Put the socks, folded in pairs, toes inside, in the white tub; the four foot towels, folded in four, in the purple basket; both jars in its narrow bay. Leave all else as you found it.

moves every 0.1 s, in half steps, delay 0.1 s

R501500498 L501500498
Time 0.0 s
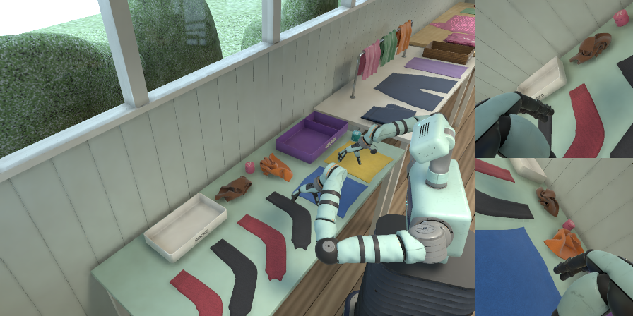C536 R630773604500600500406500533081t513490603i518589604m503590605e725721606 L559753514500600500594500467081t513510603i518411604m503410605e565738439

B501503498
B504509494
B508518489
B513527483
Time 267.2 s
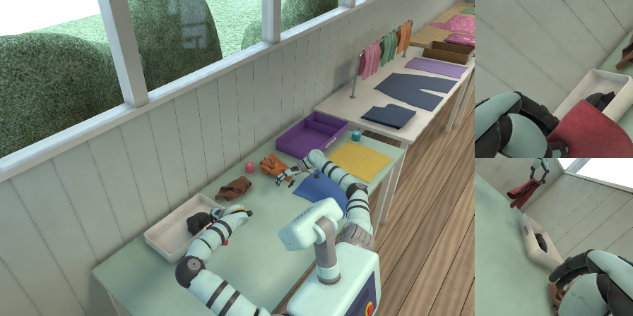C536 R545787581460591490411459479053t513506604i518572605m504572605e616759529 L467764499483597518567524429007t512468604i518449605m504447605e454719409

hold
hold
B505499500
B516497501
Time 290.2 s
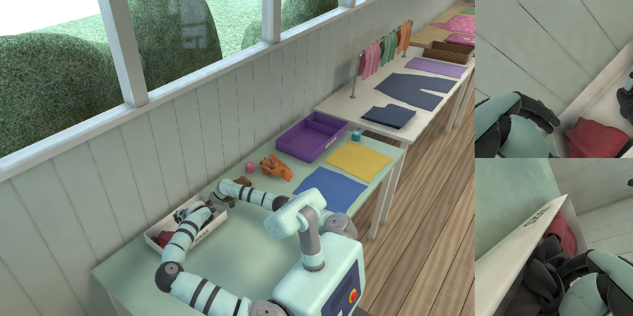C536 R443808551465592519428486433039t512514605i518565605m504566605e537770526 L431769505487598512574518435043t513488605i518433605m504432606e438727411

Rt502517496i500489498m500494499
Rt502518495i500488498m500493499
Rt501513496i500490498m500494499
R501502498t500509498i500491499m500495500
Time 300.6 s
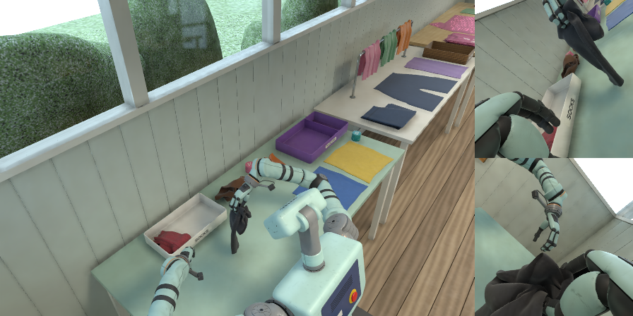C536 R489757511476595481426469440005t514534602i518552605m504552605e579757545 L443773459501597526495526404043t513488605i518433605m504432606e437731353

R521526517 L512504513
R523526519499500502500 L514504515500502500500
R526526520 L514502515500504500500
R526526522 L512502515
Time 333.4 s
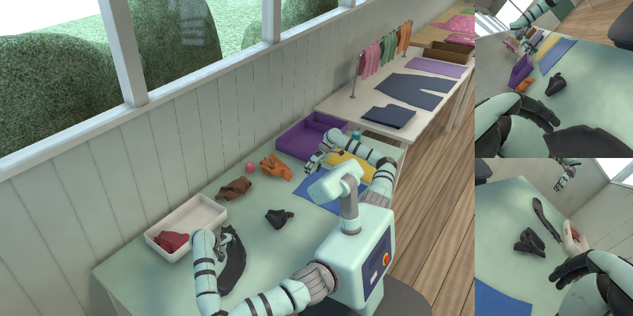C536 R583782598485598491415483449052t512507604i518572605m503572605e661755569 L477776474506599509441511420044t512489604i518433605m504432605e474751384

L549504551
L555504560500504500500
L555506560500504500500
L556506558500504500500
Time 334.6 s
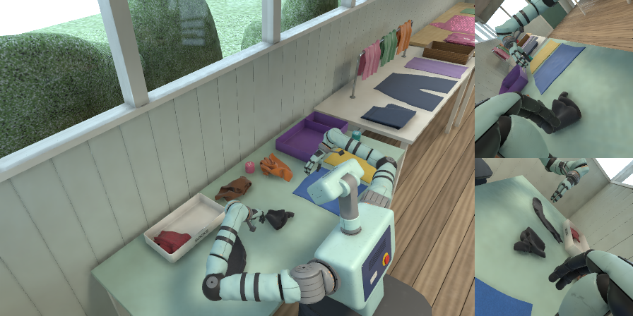C536 R583782598485598491415483449052t512507604i518572605m503572605e661755569 L510780511507599508435510425044t512489604i518433605m504432605e469760423

L549510551500504500500
L549512551
L547514552502502499500t500499500m500501500
L546514550502504499500
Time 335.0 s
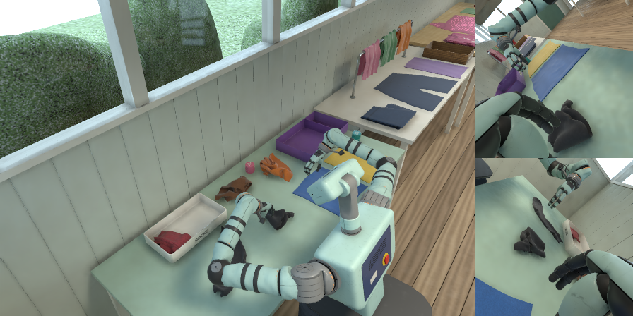C536 R584782598485598491415483449052t512507604i518572605m503572605e661755569 L520783523507600507433510426044t512489604i518433605m504432605e472761438

L546514548501504502500t500498500i500501500
L546514548t500499500
L546516548501502502500
L544518549501504502500
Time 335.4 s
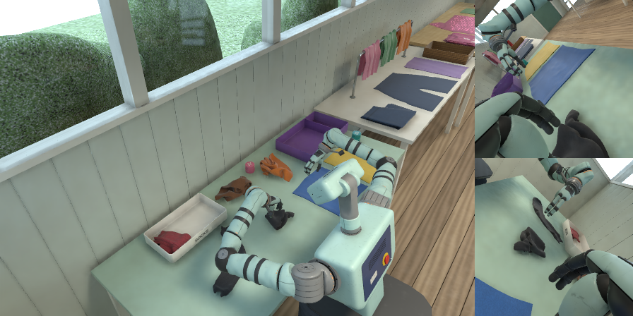C536 R584782598485598491415483449052t512507604i518572605m503572605e661755569 L530786534506600506431509428042t512488604i518433605m504433605e478762452

L544518549t500499500i500501500
L543518547502502499500m500501500
L543518545501502502500
L541520545501502502500m500501500
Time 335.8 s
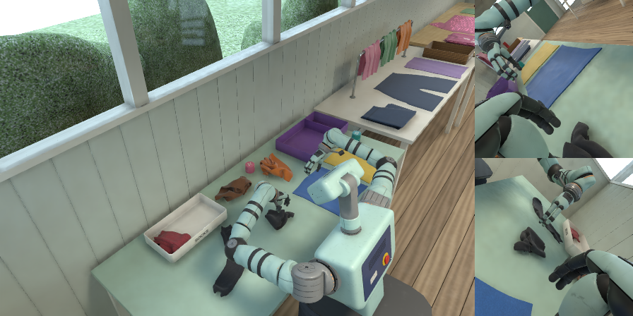C536 R584782598485598491415483449052t512507604i518572605m503572605e661755569 L540790545506600505429508430041t512487604i518434606m504434605e486763464

L538518542501502502500
L523512523
L507504504
L499500498502500499500
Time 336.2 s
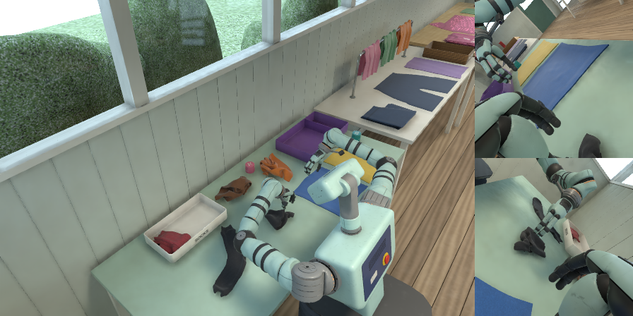C536 R584782599485598491416483449052t512507604i518572605m503572605e661755569 L547793553504600504428506431040t512487604i518434606m504434605e495763472

hold
hold
L504502499502516501500i500501500
L509506502503530503500t500495500i500503500m500502500
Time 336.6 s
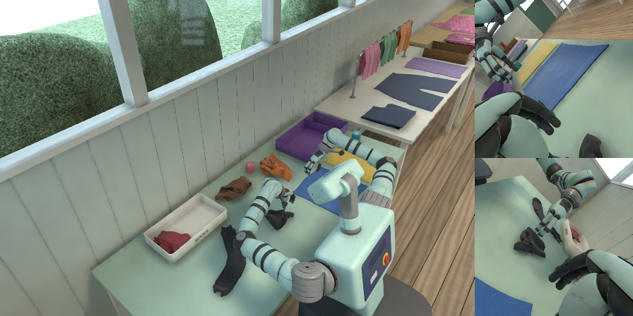C536 R584782598485598491416483449052t512507604i518572605m503572605e661755569 L547793553505600505427507432040t512487604i518434606m504434605e495764472

L509508502503534505500t500498500i500502500
L509508502505532505500t500495499i500504499m500502499
L508508500505530505500t500499500i500501500m500502500
L508508500505530505500i500501500m500502500
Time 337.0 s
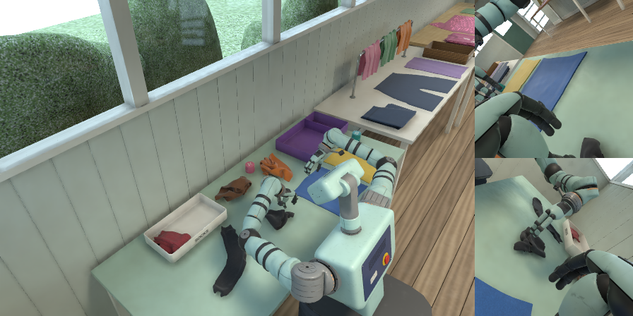C536 R584782598485598491415483449052t512507604i518572605m503572605e661755569 L549795554503600507412506453034t513483604i518438605m504436605e499765475

L506508500505528503500t500497500i500502500
L506510500505526503500t500499500i500501500
L506512500505524503500t500495500i500503500m500502500
L504512501505524503500t500501500i500499500m499500500
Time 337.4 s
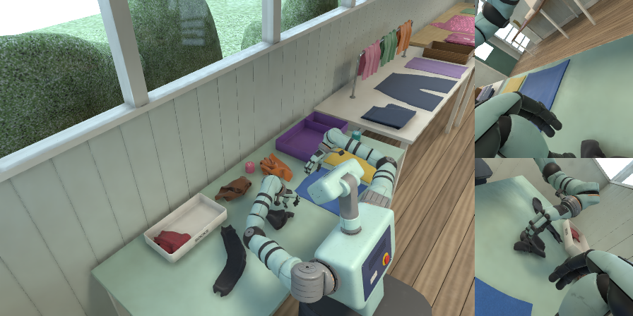C536 R584782598485598491415483449052t512507604i518572605m503572605e661755569 L550797555502599510404505473031t513482604i518439605m504438605e504766478

L504512501503522503500t500501500i501500500m500501500
L504512499502518501500i501500500
L504512499504516501500i500501500
L504512499504514501500i499500500
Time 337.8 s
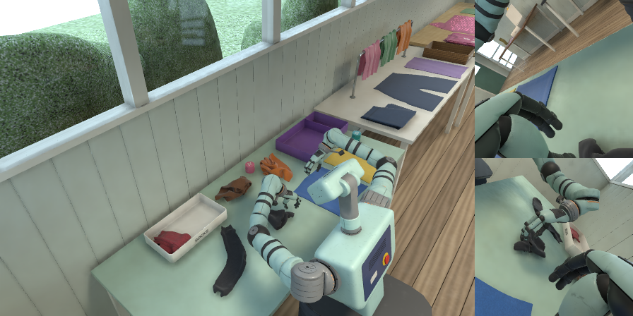C536 R584782598485598491416483449052t512507604i518572605m503572605e661755569 L551800555503599512401504489030t513482604i518439605m504439605e508766480

L503514497502510501500i499500500m500501500
L501514498501508502500t500499500
L502514499501506502500
L501514498502504499500
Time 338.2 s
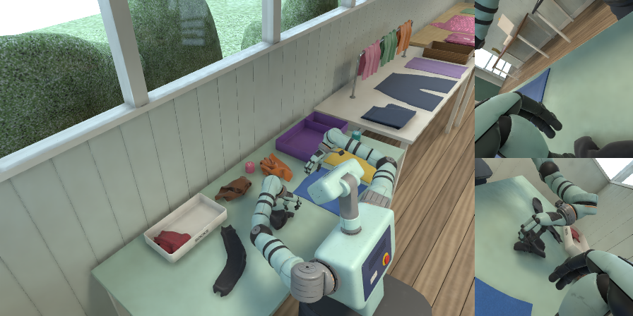C536 R584782598485598491415483449052t512507604i518572605m503572605e661755569 L551803556503599513400503497030t513482604i517439605m504440605e511767482

L501514498
L499516498
L499518498
L499518498
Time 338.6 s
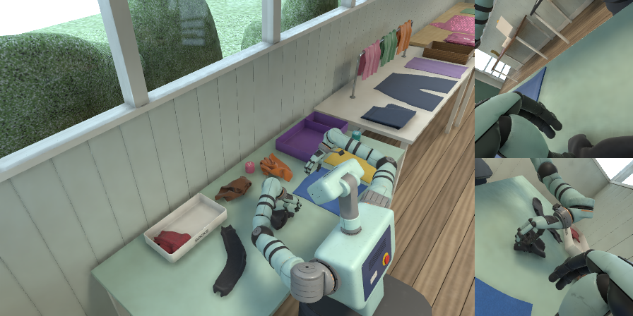C536 R584782598485598491416483449052t512507604i518572605m503572605e661755569 L552807556504599514400504499029t513481604i517439605m504440605e512769482

L501518496
L501520496e502500499
L501520498e502496501
L499520498e502500501
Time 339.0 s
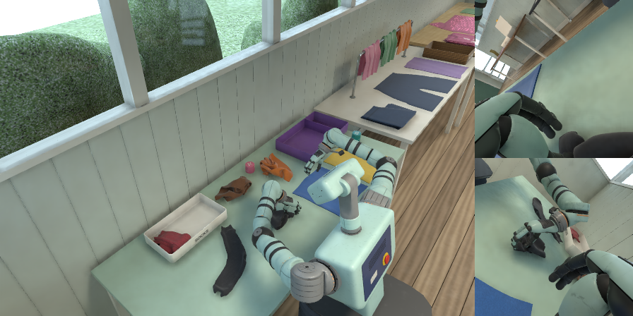C536 R584782598485598491416483449052t512507604i518572605m503572605e661755569 L552811556504599514400504499029t513481604i517439605m504440605e512770481

hold
L499508498
Lt501501501
hold
Lt501499501i500502500m500502500
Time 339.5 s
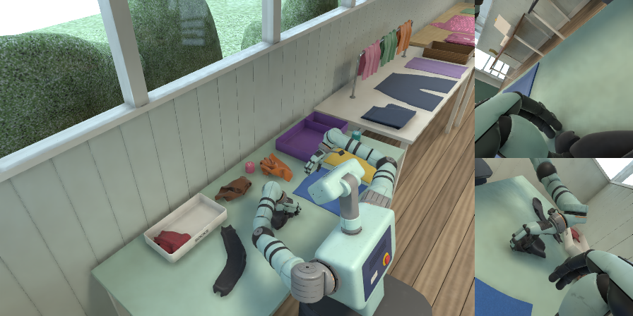C536 R584782598485598491416483449052t512507604i518572605m503572605e661755569 L552812556503599514400503499028t512481604i517439605m504440605e513770481

Lt501497500m500501500
Lt501490498i500507499m500504499
Lt502483495i500511497m500506498
Lt502483495i500511497m500506498
Lm500505499
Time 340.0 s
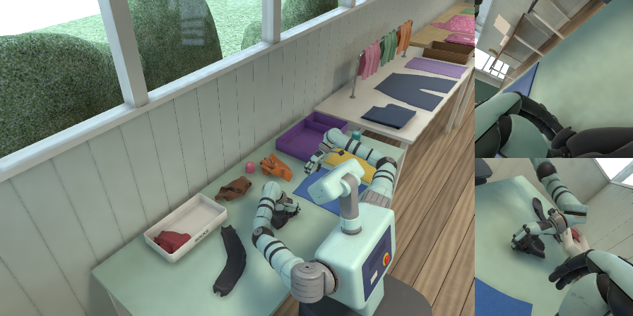C536 R584782598485598491416483449052t512507604i518572605m503572605e661755569 L551812556503599514400503499016t512474603i517446604m504444604e512770481

Lt502494499i500504499
L501502496500500500500i500504499m500503500
Lt502495499i500505499
Lt502494499i500506499m500503500
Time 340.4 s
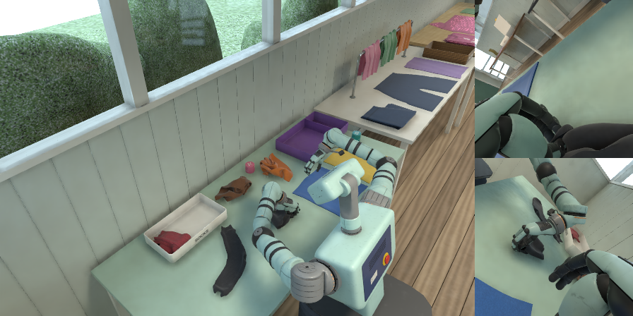C536 R584782598485598491415483449052t512507604i518572605m503572605e661755569 L552813556503599514400503499002t512464601i518451603m504450603e513770481

hold
Lt502493498i499507498m500503499
L499504498i499508497m500504499
Lt502492497
hold
hold
Lm500503499
Li500509497
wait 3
L501506498m500504499
hold
Lt502491497
Li499509497
hold
L499504498
L499498498
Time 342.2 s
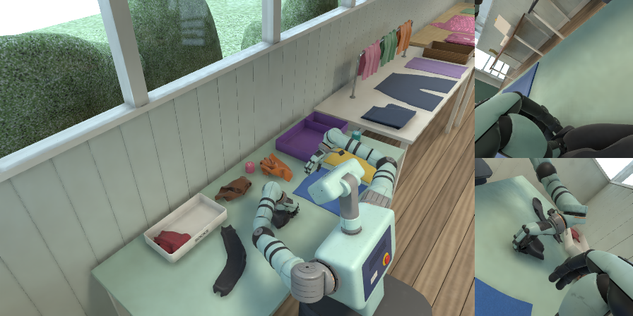C536 R584782598485598491416483449052t512507604i518572605m503572605e661755569 L552813556503599514400503499000t513464602i518451604m503452604e513770481

L499492498499500498500t502490496i499510496m500504498
L499484498
L499476498501500498500
L499472496501500496500
